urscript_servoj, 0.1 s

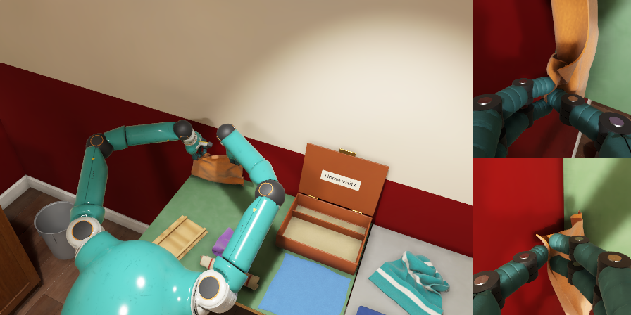R joints 147 44 -93 72 91 -77 -120, 688 -37 213, 50 0 -87, -87 0 -50, 0, tips 0 -11 147, 12 6 148, -12 4 147. L joints 140 61 -91 87 -94 74 -117, 684 141 174, 50 0 -86, -86 -9 -50, 0, tips 0 4 145, 12 -6 146, -12 -6 147. Torso joints 298. Base. Camera -461 -559 1336, 68 32 -66, 43 -90 0
servoj([2.5622, 0.7723, -1.6205, 1.2600, 1.5955, -1.3403, -2.0966]) # right
rq_move(255) # right
set_thumb([0.000, -0.011, 0.147]) # right
set_index([0.012, 0.006, 0.148]) # right
set_middle([-0.012, 0.004, 0.147]) # right
servoj([2.4438, 1.0656, -1.5850, 1.5183, -1.6382, 1.2835, -2.0367]) # left
rq_move(255) # left
set_thumb([0.000, 0.004, 0.145]) # left
set_index([0.012, -0.006, 0.146]) # left
set_middle([-0.012, -0.006, 0.147]) # left
set_torso([0.298])
set_base([0.000, 0.000, 0.0000])

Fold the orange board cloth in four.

servoj([2.5412, 0.8178, -1.6215, 1.4079, 1.5764, -1.3320, -1.9945]) # right
set_thumb([0.000, 0.011, 0.136]) # right
set_index([0.012, -0.011, 0.139]) # right
set_middle([-0.012, -0.012, 0.139]) # right
servoj([2.4191, 1.1065, -1.5948, 1.6463, -1.6737, 1.2709, -1.9469]) # left
set_thumb([0.000, -0.012, 0.136]) # left
set_index([0.012, 0.005, 0.140]) # left
set_middle([-0.012, 0.007, 0.140]) # left
